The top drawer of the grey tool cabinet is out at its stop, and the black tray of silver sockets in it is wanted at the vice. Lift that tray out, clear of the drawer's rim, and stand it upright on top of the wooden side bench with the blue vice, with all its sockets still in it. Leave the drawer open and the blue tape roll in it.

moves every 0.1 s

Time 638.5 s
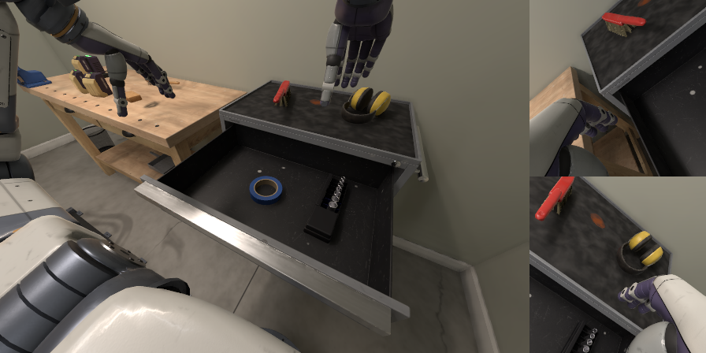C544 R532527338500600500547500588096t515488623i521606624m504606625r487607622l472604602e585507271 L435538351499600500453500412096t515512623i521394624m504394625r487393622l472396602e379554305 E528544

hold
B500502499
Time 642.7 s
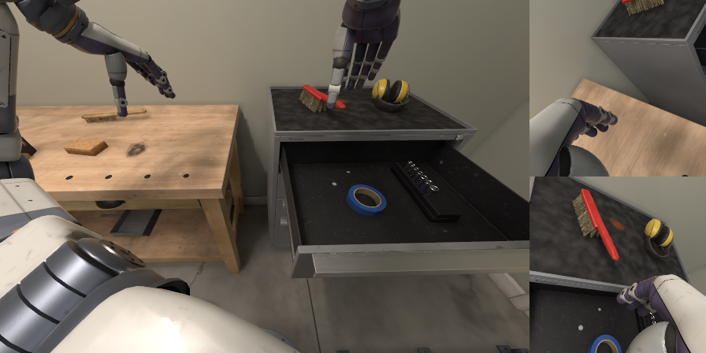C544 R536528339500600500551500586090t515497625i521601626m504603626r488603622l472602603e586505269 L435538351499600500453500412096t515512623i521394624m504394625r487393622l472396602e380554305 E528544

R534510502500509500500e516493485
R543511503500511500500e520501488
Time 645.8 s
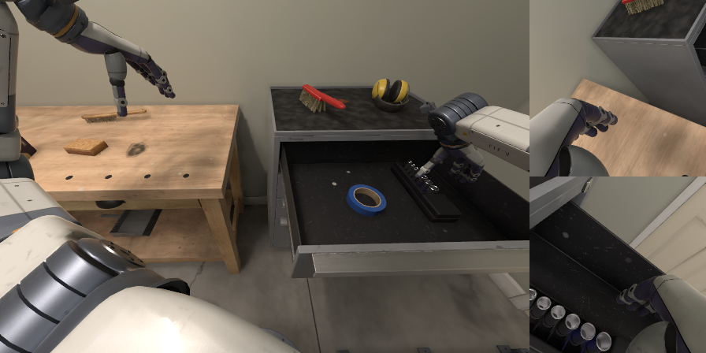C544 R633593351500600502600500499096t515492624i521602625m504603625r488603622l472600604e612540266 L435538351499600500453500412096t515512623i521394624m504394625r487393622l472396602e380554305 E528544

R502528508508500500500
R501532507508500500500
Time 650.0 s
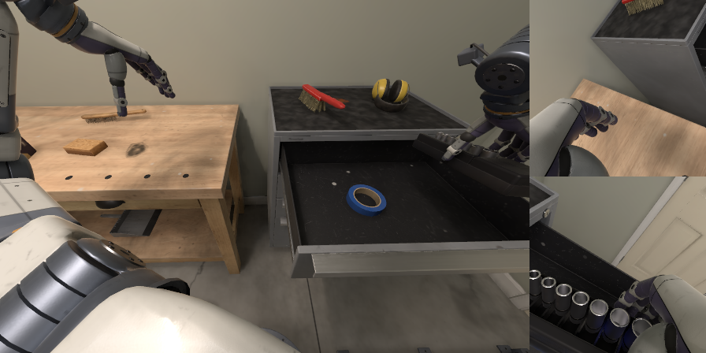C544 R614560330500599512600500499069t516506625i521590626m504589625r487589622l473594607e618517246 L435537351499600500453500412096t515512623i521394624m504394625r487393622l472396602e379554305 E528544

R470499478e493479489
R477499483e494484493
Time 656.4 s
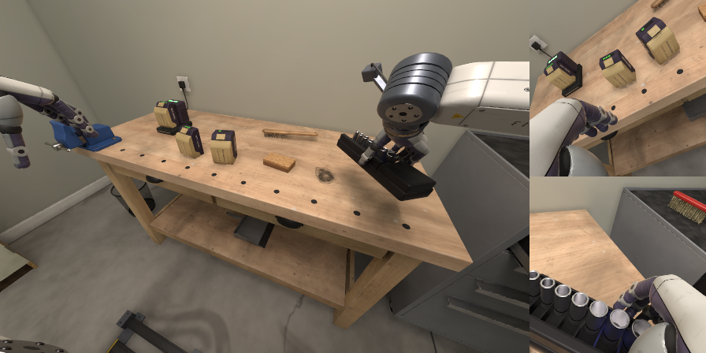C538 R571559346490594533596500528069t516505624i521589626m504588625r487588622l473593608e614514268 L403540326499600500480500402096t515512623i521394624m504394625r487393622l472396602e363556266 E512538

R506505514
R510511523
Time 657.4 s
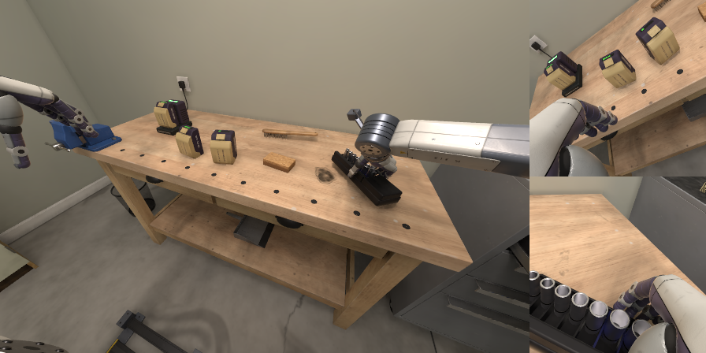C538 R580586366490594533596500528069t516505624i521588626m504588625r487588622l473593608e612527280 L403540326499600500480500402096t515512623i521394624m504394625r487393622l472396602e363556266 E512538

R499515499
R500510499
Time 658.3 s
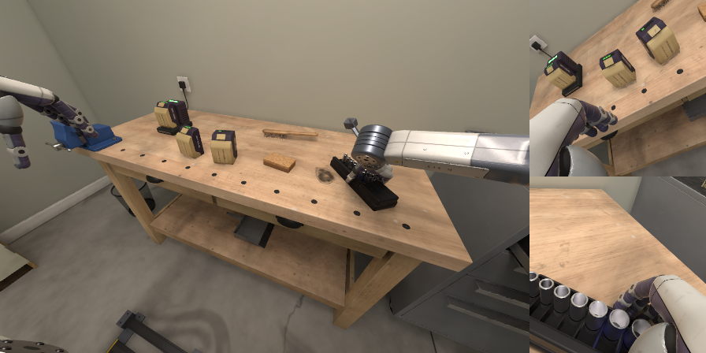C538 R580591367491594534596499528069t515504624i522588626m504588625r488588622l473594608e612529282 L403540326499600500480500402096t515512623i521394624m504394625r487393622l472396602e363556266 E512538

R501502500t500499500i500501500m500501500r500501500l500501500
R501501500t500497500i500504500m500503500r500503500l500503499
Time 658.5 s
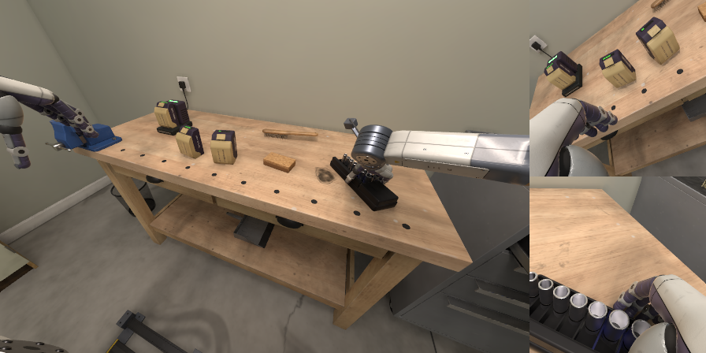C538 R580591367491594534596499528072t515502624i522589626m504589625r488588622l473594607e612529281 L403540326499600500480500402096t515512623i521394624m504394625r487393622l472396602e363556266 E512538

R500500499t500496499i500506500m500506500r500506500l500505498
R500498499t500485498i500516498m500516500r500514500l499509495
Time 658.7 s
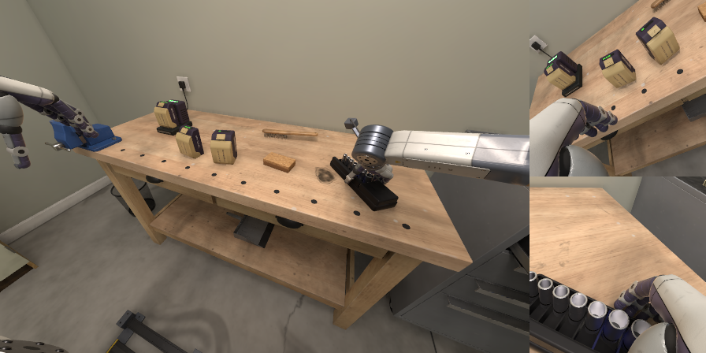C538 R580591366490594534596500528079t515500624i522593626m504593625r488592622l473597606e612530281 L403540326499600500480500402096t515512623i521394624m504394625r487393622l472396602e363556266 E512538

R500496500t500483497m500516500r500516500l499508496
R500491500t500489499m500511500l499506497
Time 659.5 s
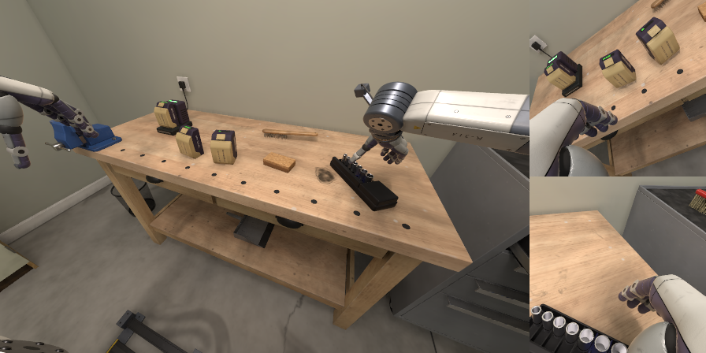C538 R579569365490594534596500528096t515488623i521606624m504606626r488606622l472605602e612522277 L403540326499600500480500402096t515512623i521394624m504394625r487393622l472396602e363556266 E512538

R487461477e498478487
R485471473
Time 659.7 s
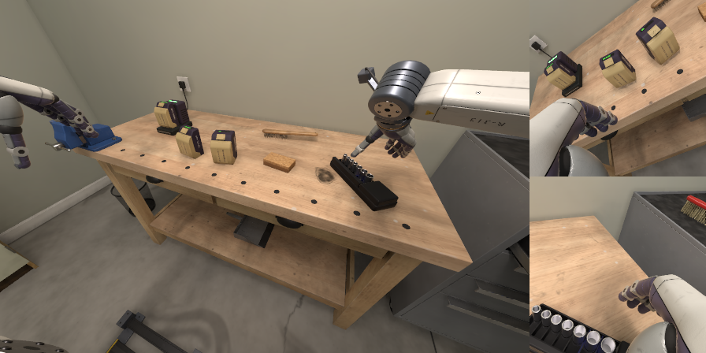C538 R576561359490594534596500528096t515488623i521606624m504606626r488606622l472605602e612517275 L403540326499600500480500402096t515512623i521394624m504394625r487393622l472396602e363556266 E512538

R486480474
R489489479
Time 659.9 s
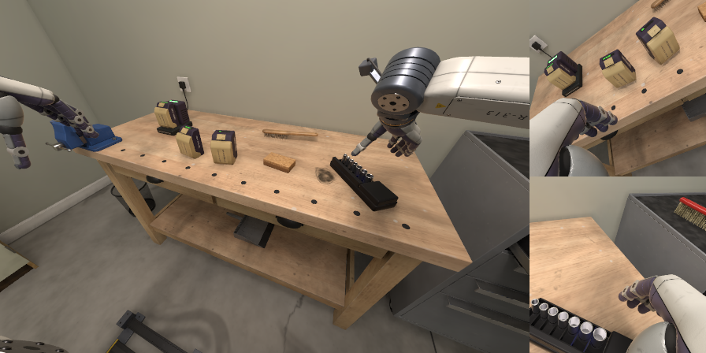C538 R573557354490594534596500528096t515488623i521606624m504606626r488606622l472605602e612514272 L403540326499600500480500402096t515512623i521394624m504394625r487393622l472396602e363556266 E512538

R492494486
R496497493
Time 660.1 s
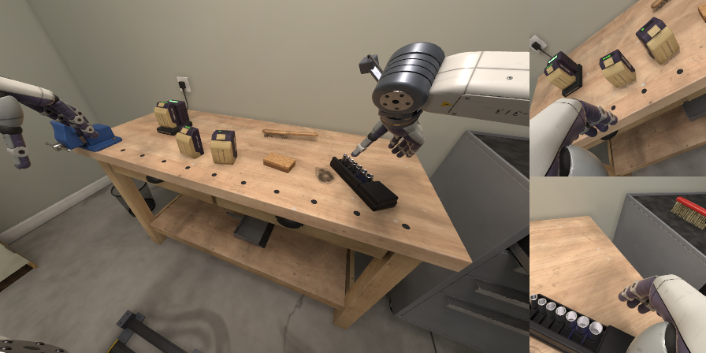C538 R571556351490594534596500528096t515488623i521606624m504606626r488606622l472605602e612513271 L403540326499600500480500402096t515512623i521394624m504394625r487393622l472396602e363556266 E512538

hold
hold
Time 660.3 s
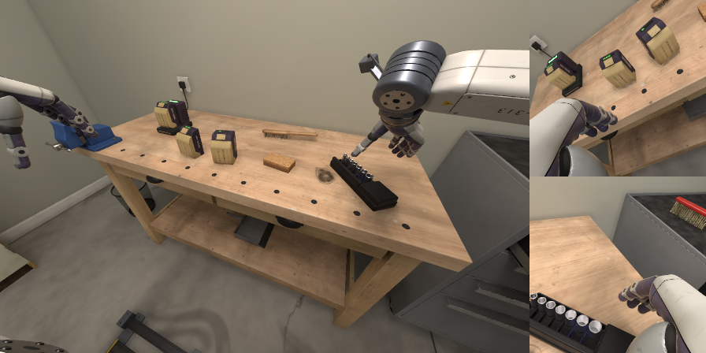C538 R571556351490594534596500528096t515488623i521606624m504606626r488606622l472605602e612513271 L403540326499600500480500402096t515512623i521394624m504394625r487393622l472396602e363556266 E512538

hold
hold
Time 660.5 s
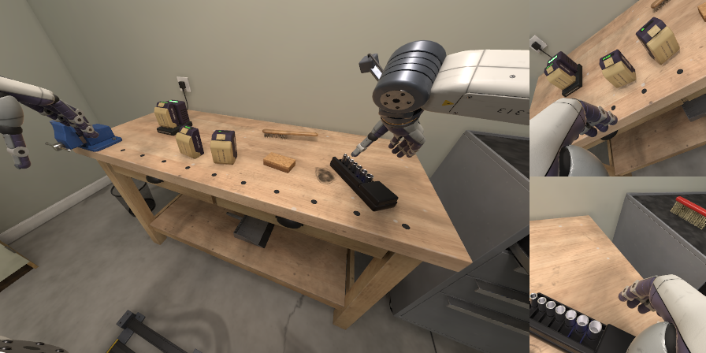C538 R571556351490594534596500528096t515488623i521606624m504606626r488606622l472605602e612513271 L403540326499600500480500402096t515512623i521394624m504394625r487393622l472396602e363556266 E512538

hold
hold
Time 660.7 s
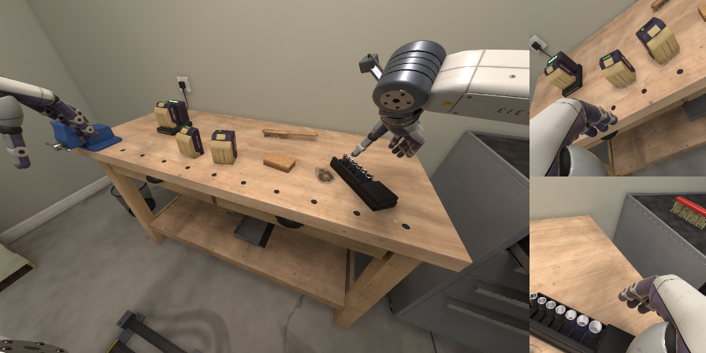C538 R571556351490594534596500528096t515488623i521606624m504606626r488606622l472605602e612513271 L403540326499600500480500402096t515512623i521394624m504394625r487393622l472396602e363556266 E512538

hold
hold
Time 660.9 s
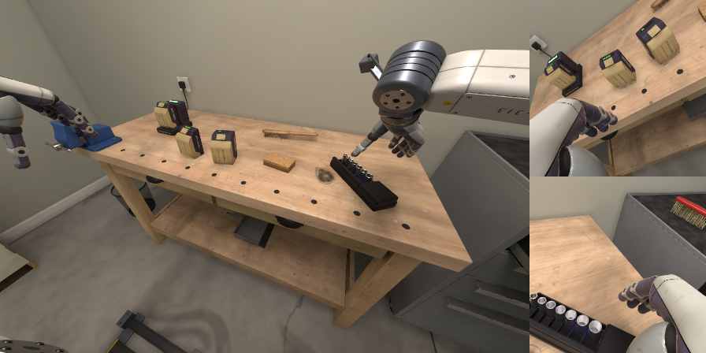C538 R571556351490594534596500528096t515488623i521606624m504606626r488606622l472605602e612513271 L403540326499600500480500402096t515512623i521394624m504394625r487393622l472396602e363556266 E512538

done
